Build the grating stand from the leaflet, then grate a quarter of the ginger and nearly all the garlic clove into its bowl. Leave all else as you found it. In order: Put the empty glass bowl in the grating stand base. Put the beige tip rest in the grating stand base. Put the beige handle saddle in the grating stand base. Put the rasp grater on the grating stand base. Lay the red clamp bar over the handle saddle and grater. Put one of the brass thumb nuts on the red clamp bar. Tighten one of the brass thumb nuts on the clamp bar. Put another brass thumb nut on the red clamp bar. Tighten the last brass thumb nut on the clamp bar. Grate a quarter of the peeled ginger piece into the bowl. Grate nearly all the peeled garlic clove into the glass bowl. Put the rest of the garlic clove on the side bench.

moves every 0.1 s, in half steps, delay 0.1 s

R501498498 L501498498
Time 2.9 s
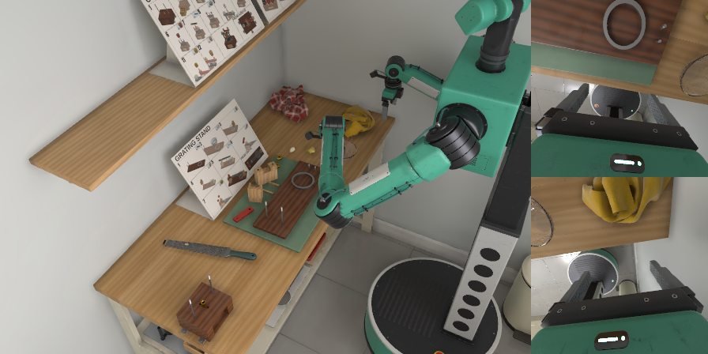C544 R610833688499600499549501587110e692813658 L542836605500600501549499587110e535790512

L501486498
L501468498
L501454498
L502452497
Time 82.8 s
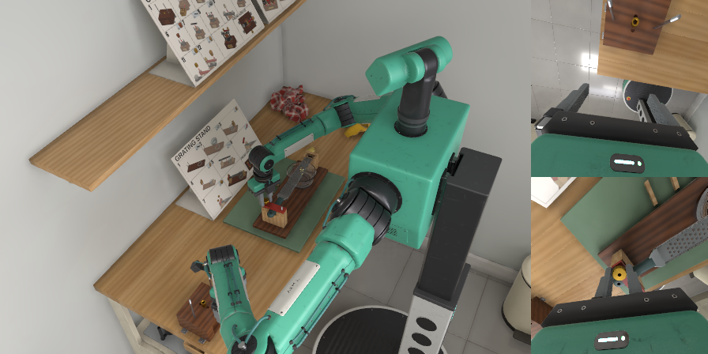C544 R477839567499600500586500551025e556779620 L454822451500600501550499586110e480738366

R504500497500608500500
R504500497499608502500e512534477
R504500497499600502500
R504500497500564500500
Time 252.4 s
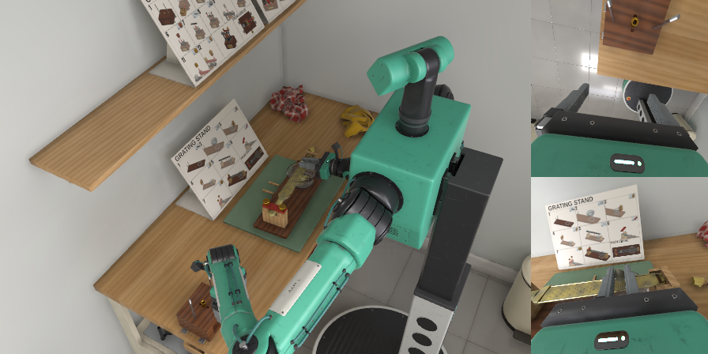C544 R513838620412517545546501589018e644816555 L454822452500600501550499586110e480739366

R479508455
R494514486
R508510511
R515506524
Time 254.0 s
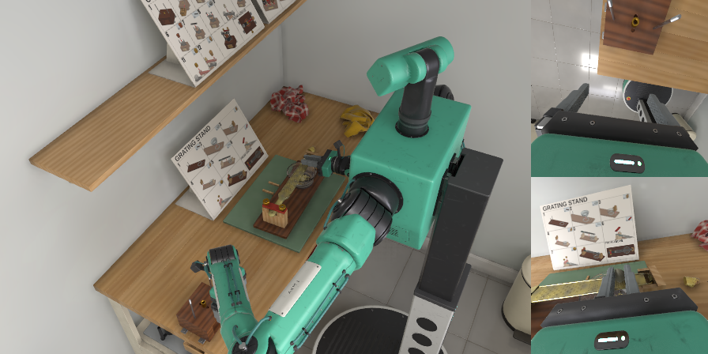C544 R515839626412517545546500589018e646815559 L454822451500600501550499586110e480739366

R487486470
R471492439
R464498424
R465500426
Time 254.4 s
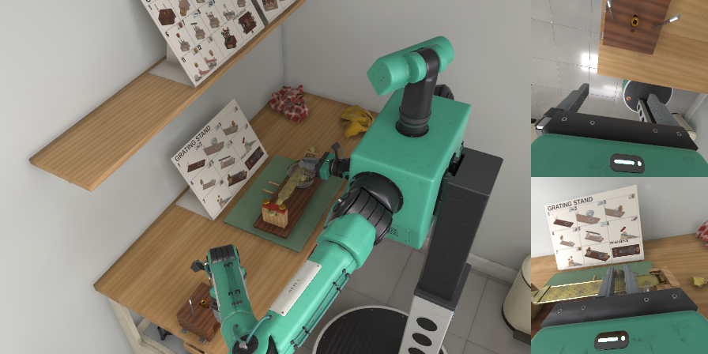C544 R512838618413517546546500589018e644816554 L454822451500600501550499586110e480739366

R479508455
R494514486
R508512511
R515502524
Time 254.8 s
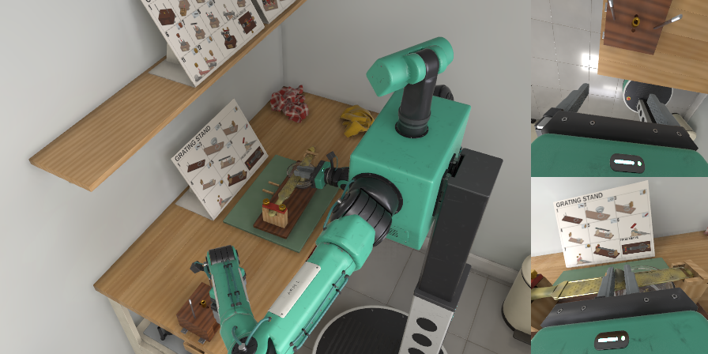C544 R507839610413517546546500589018e639818544 L454822451500600501550499586110e480739366

R518502530
R516502529
R516502529
R517502527
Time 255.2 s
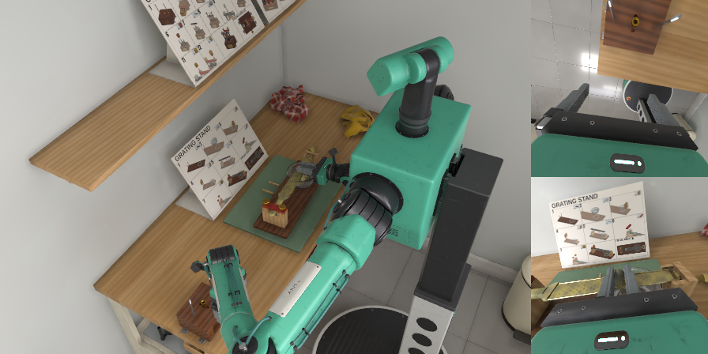C544 R510839615413517545546500589018e641817549 L454822451500600501550499586110e480739366

R519502528
R517502527
R517502527
R517502527
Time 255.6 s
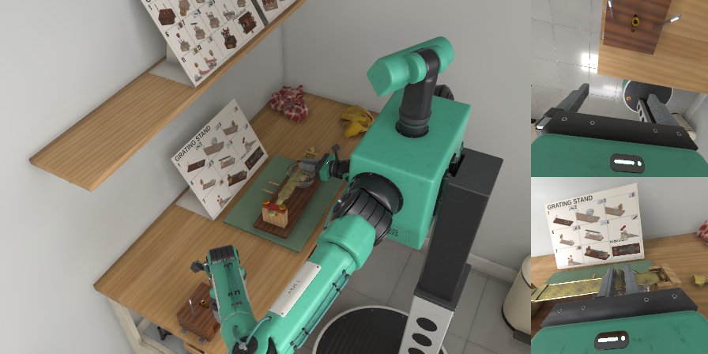C544 R513840621412517545546500589018e644816554 L454822451500600501550499586110e480739366

R517502527
R515500526
R511494517
R504488502
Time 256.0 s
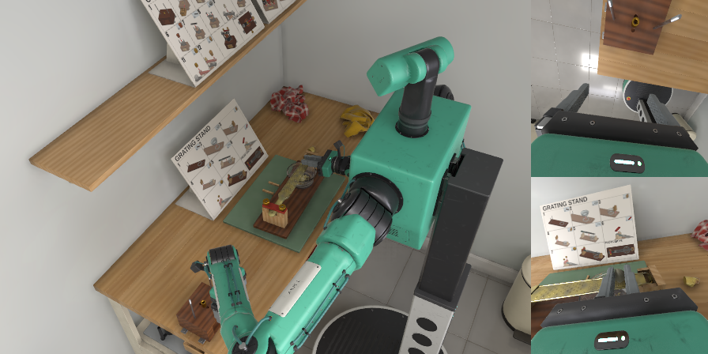C544 R516840626412517545546500589018e646815559 L454822451500600501550499586110e480739366

R487486470
R471492439
R462496423
R463500426
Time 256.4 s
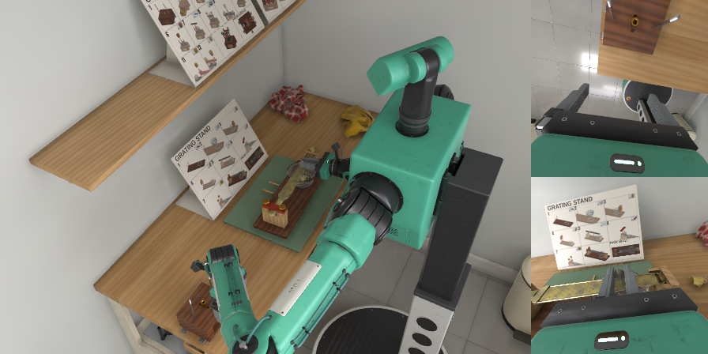C544 R512838618413517545546500589018e644816554 L454822451500600501550499586110e480739366

R478508456
R496514486
R509510512
R515504524
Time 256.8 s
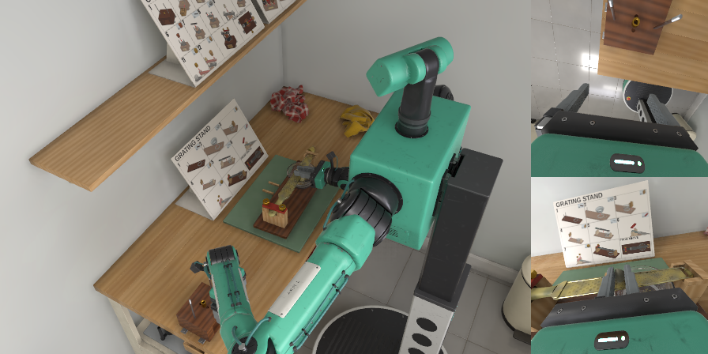C544 R507840610413517546546500589018e639818544 L454822451500600501550499586110e480739366

R517502527
R515502526
R515502526
R516502529
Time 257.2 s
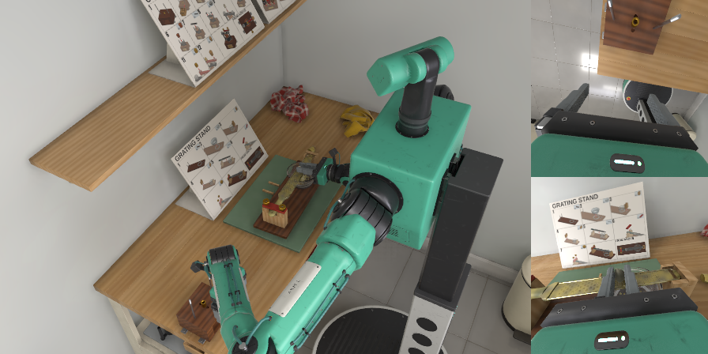C544 R510840615412517545546500589018e641817549 L454822451500600501550499586110e480739366

R518502530
R517502527
R517502527
R517502527
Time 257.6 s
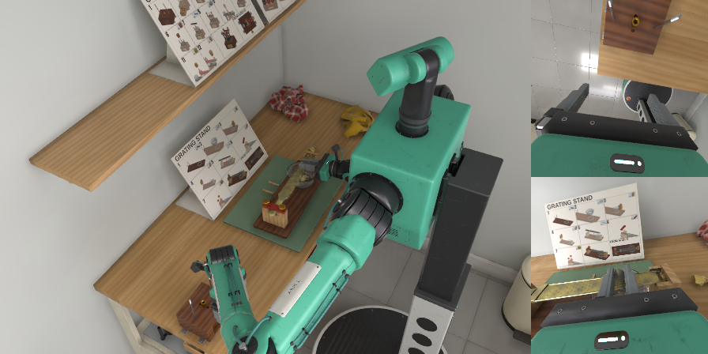C544 R513840621412517545546500589018e643816554 L454822451500600501550499586110e480739366

R517502527
R515502526
R511502517
hold
